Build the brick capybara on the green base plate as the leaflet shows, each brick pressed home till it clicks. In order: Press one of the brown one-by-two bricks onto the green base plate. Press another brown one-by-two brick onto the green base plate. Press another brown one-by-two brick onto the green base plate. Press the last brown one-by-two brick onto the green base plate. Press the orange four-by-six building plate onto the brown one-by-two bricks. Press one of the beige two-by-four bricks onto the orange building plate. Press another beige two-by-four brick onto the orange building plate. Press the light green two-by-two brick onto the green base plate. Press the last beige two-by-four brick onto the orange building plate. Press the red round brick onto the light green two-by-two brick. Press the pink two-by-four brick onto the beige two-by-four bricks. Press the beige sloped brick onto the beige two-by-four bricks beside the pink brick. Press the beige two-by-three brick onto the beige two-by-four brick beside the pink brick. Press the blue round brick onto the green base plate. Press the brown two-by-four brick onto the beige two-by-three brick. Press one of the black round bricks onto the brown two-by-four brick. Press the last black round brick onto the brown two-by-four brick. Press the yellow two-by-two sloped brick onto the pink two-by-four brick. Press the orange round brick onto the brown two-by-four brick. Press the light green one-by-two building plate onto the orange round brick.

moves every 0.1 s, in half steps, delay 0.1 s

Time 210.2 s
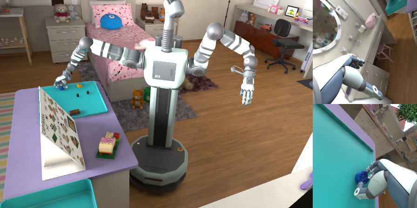C532 R339724643500600500400500498016t514518590i514558591m506536559r492534553e401627615 L628661531500600500514500599081t513510603i518411604m503410605r489410602e583583569

R504460500m500500497r500500498
R507436497r500500498
R515424475500498500500
R530428446500496500500m500500498r500500498
R542446420500494500500
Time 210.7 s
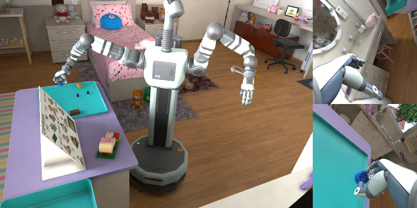C532 R341712640500600500400500498016t514519591i514558592m506536556r492534550e404618610 L628661531500600500514500599081t513510603i518411604m503410605r489410602e583583569

R552470400499492498500
R557484391499490498500m500501498r500501499
R559490392500490500500
R563492395500490500500
R568492397499490498500
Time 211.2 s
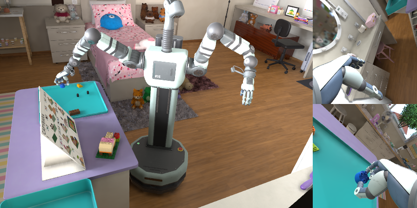C532 R354703613500600500400500490016t514519591i514558592m506537553r492535548e417605591 L628661531500600500514500599081t513510603i518411604m503410605r489410602e583582569

R571494398499490498500i502491496r499501499
R572494399500490500500
R574494400500490500500
R577496401500490500500
R579496405499490498500
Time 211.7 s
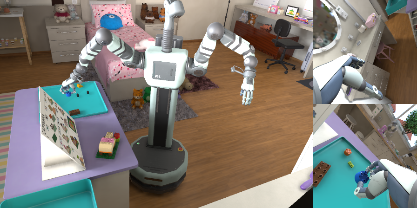C532 R373701584500600500402500481016t514519591i515558591m506538553r491536547e438600573 L629661531500600500514500599081t513510603i518411604m503410605r489410602e583582569

R581498409499490498500
R581498410500490500500
R583498410500490500500
R586500410499490498500
R587500412499490498500e577492503
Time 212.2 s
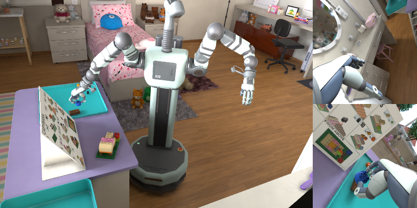C532 R396701557500600500404500471016t514519591i515558591m506538553r491536547e466601561 L629661531500600500514500599081t513510603i518411604m503410605r489410602e583582569

R585500413500490500500e544474523
R585500413500490500500e524474526
R584500416500490500500e508480521
R585500413500490500500e494486512
R582502417499492498500e485496501
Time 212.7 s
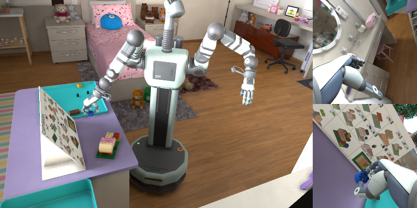C532 R420701532500600501407500463016t514519591i515558591m506538553r491536547e478597565 L629661531500600500514500599081t513510603i518411604m503410605r489410602e583582569

R575504425497494499500e491508491
R563506437500494500500e495516485
R549508450500496500500e503520483
R535510466e510520484
R518512482
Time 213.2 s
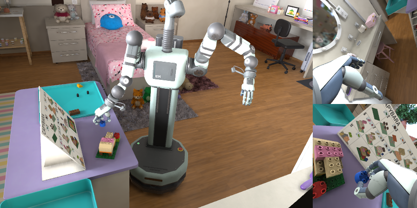C532 R439702512500600500409500458016t514519591i515558591m506538553r491536547e477598563 L629661531500600500514500599081t513510603i518411604m503410605r489410602e583582569

R508508494
hold
hold
hold
hold
R496500502
